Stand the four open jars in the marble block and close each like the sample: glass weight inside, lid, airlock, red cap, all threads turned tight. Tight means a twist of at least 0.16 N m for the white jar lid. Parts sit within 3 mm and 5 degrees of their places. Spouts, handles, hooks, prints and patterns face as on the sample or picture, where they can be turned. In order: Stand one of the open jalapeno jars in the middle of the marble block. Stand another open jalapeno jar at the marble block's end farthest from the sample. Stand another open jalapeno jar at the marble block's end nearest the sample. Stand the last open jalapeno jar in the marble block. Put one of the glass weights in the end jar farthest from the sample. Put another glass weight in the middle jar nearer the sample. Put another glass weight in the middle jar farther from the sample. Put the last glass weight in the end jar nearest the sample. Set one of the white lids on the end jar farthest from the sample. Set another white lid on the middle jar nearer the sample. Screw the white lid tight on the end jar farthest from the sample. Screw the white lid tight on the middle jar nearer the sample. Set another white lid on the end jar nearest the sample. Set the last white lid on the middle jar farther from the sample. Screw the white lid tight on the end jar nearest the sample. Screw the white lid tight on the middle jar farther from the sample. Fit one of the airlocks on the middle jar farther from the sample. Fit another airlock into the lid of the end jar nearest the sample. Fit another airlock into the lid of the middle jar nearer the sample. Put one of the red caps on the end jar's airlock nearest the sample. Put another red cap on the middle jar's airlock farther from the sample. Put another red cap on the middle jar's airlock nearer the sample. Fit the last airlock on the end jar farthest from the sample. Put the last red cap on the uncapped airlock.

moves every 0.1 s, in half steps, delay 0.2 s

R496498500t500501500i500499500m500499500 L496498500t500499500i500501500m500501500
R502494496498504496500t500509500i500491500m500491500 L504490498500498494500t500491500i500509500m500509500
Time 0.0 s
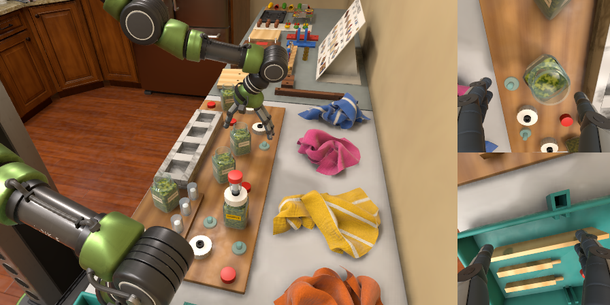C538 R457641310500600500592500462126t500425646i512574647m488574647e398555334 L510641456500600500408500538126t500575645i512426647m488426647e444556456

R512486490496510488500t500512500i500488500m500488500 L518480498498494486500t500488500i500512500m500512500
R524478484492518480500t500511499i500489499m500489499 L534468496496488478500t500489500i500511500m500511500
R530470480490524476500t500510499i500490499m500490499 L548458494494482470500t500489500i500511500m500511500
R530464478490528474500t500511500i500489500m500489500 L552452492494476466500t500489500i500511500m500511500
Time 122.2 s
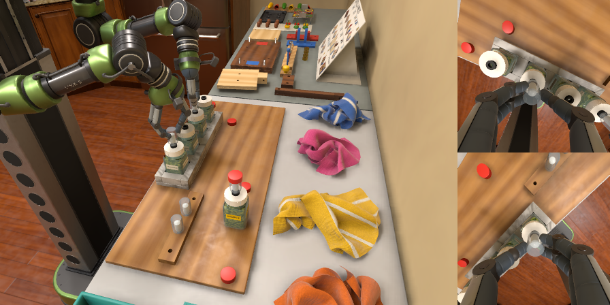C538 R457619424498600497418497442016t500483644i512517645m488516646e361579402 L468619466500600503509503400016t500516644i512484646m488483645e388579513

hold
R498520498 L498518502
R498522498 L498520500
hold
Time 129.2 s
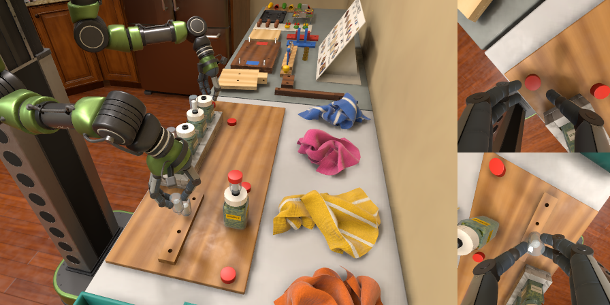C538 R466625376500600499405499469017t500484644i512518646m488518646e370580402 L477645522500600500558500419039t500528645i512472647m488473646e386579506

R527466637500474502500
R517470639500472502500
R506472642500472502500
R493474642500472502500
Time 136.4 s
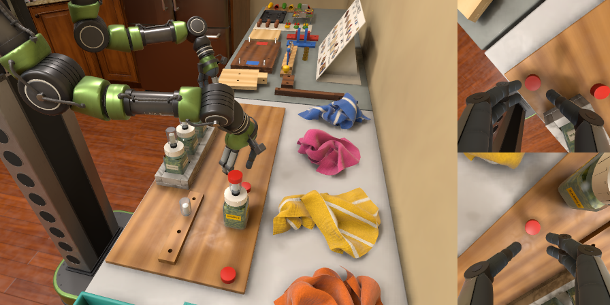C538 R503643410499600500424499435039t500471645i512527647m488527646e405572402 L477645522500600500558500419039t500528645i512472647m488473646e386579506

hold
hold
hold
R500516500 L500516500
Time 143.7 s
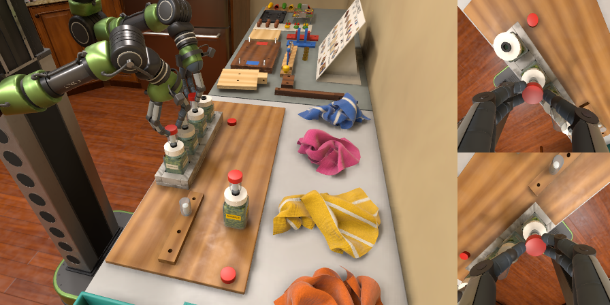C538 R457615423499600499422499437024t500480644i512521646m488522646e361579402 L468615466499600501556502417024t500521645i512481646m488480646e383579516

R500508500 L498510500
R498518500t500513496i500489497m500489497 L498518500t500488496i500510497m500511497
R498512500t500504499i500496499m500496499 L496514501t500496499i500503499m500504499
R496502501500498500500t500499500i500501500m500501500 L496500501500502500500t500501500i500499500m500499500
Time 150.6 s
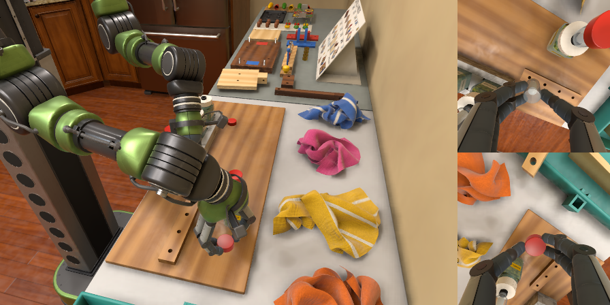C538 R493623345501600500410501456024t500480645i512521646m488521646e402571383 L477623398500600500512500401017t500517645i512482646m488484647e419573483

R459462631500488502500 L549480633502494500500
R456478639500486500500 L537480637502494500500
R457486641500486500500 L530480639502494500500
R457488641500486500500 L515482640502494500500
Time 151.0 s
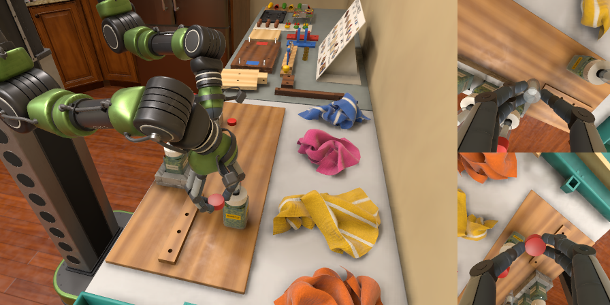C538 R487613363500600500413500451024t500480645i512521646m488521646e394575392 L487619419500600501516501401017t500517645i512482646m488484647e417575492

R456488639500486502500 L503482640504494501500
R456488639500488502500 L489482641504494501500
R456488639500488502500 L477480639504494501500
R456488639500486500500 L466482637502492500500
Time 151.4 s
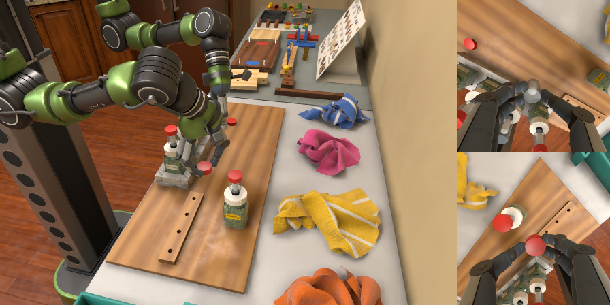C538 R481611386500600499417499444024t500480645i512521646m488521646e384578399 L490616442500600501519501402017t500517645i512482646m488484647e412578501

R456488639502486500500 L457482635502492500500
R456488637502486500500 L448484631
R456488639502486502500 L443484625504494501500
R456488637500486502500 L445490615
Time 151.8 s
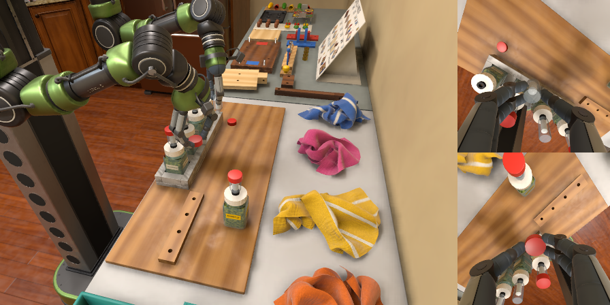C538 R475610406500600499421499439024t500480645i512521646m488521646e378579402 L486614462500600502523502403017t500517645i512482646m488484647e403579507

R457490635500486500500 L450494600504496501500
R459496624500488500500 L460502577502496502500
R464504609502490500500 L472508553
R472512583502492502500 L482510532
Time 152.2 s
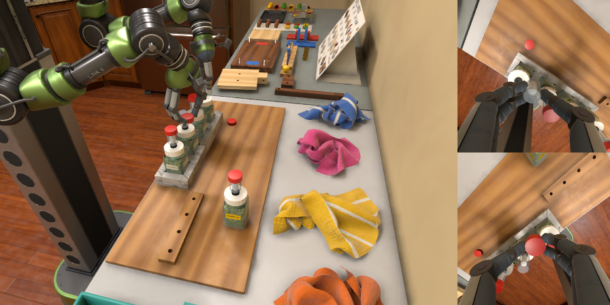C538 R468608428499600499426498433024t500480645i512521646m488521646e374579404 L477612481499600503526503403017t500517645i512482646m488484647e391580511

R480518555
R488518531 L495502505
hold
hold
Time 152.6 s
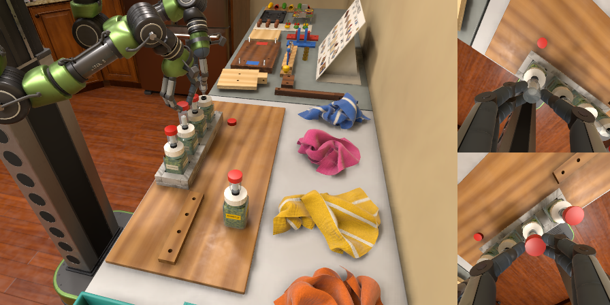C538 R463610444499600499429498429024t500480645i512521646m488521646e373579405 L474613489499600503527504404017t500517645i512482646m488484647e386579511

hold
R498500498
hold
hold
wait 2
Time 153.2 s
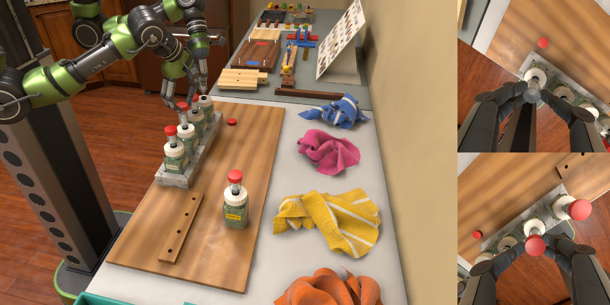C538 R463611445499600499429499429024t500480645i512521646m488521646e373579405 L474613489499600504527504404017t500517645i512482646m488484647e386579511

hold
R497500496 L497500496
hold
hold
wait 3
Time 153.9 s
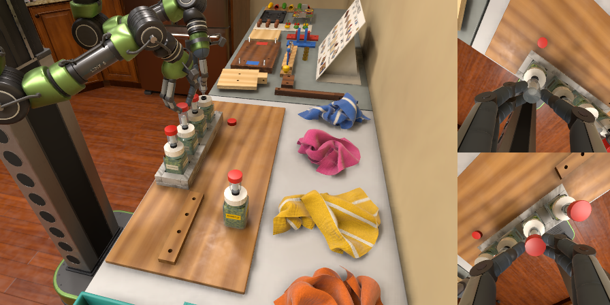C538 R463611445499600499429499429024t500480645i512521646m488521646e373579405 L474614488499600504527504404017t500517645i512482646m488484647e386579511

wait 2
Rt500516494m500484494
hold
R498500500t500519493i500483494m500481493 L498500498t500481492i500518493m500518493
R500504500t500520492 L497504496500500498500i500518492m500518492
R500508500i500482493 L497508496
R500514500 L498512498
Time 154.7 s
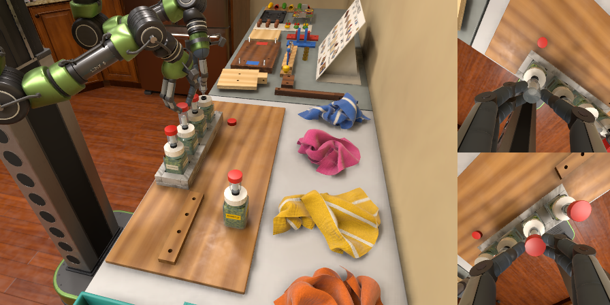C538 R463611445499600499429499429024t500480645i512521646m488521646e373579405 L474614488499600504527504404017t500517645i512483646m488484647e386579511

R498516500 L498512498
R498518500 L498514498
R498516500 L498516498
R498516500 L498520500
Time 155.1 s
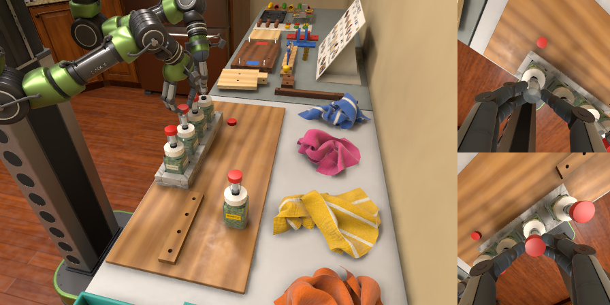C538 R463613445499600499429499429024t500480645i512520646m488521646e373579405 L474615488499600504527504404016t500517645i512483646m488484646e385579511

R498518500 L496526501
R498520500 L498532502
R500518500 L498534502
R500514500 L498530502
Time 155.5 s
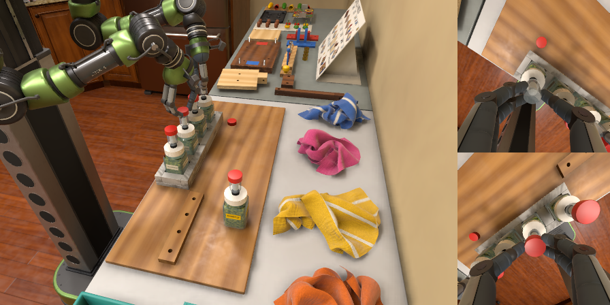C538 R463615445499600499429499429024t500480645i512520646m488521646e372579405 L474617487500600504527503404016t500517645i512483645m488484646e385579511

hold
Ri500484494 Lt500479490i500516494m500516494
hold
hold
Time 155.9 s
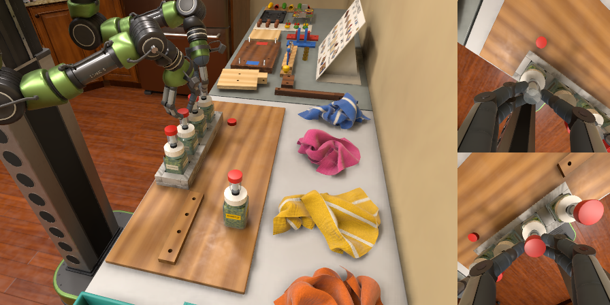C538 R463617445499600499429499429023t500480645i512520645m488520646e372579405 L474619487500600503527503404016t500517644i512483645m488485645e385579511

hold
R500498500500502500500 L498502502500504502500
R500488500500506500500 L498488502500506502500
R500488500 L498486502
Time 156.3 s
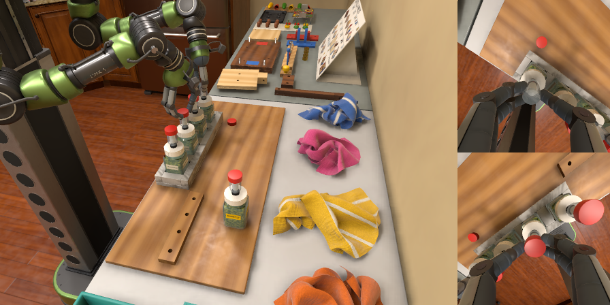C538 R463617445499600500429499429023t500480644i512520645m488520646e372580405 L474619487500600504527503404016t500516643i512482645m488483645e385579511

R500488500
hold
L494492499
R494494499500500500500
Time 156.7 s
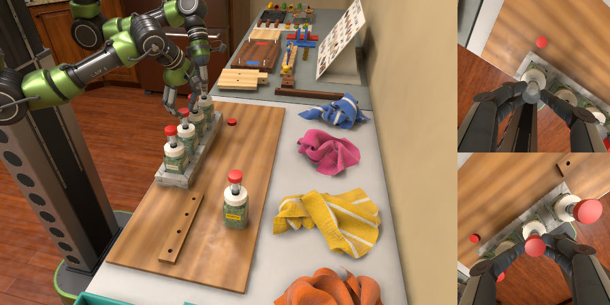C538 R463616445499600500428499431024t500480645i512520645m488521646e372580405 L474618488499600504524504403016t500516643i512482646m488483646e385579511

hold
R500498500
hold
R500504500 L498504498
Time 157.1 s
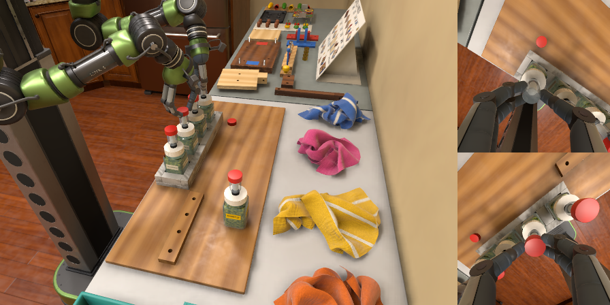C538 R462615445499600499428499431024t500480645i512520645m488521646e372580405 L473618488500600504524504403016t500516643i512482646m488483646e385579511

R498516500 L498514498
R496516499t500510497i500492498m500490497 L496516499t500490496i500509497m500509497
R496506499t500499500i500499500m500499500 L498504500t500499500i500501500m500501500
R496500499500498500500t500498500i500501500m500501500 L498498500t500502500i500499500m500499500
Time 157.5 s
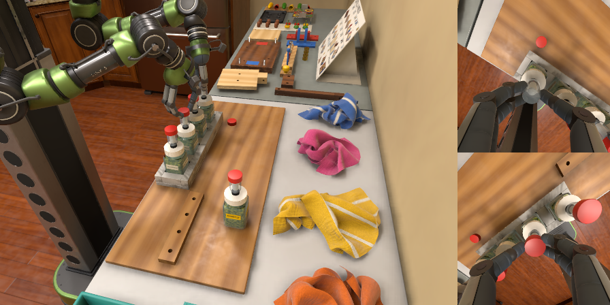C538 R463616445499600500428499431023t500480645i512520645m488521646e372580405 L474618488499600504524504403016t500516643i512482646m488483646e385579511

R498498500t500498500i500503500m500503500 Lt500502500i500497500m500497500
R500496500t500497500i500504500m500504500 L500488500t500503500i500496500m500496500
R498492500500502500500t500494500i500507500m500506500 L498470500t500505500i500495500m500494500
R498486500t500494500m500506500 L500450500500502500500t500506501m500494500
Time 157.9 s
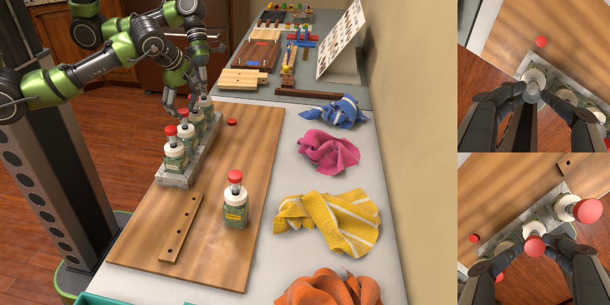C538 R463616445499600500428499431028t500477645i512522646m488523646e372580405 L474619488500600504524504403021t500519644i512480646m488481646e385579511

R496480499m500504500 L504434501500504500500m500496500
R496476499i500502501 L517442503500506500500t500505501i500497500m500496500
R498472498t500499501 L531464504498510498500t500504501m500498500
R498470500500500498500 L546504507498514500500i500498501
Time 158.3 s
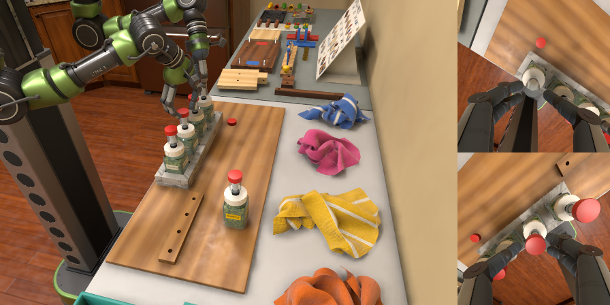C538 R463614445499600500428499431041t500470645i512528646m488529646e372580405 L474611488500600504523504403033t500525645i512475646m488474646e389579510

R498472500 L559546509496518501500
R498476500 L567578511496520501500
R498480500 L571600510496520499500
R498484500500500498500 L567610509498520498500
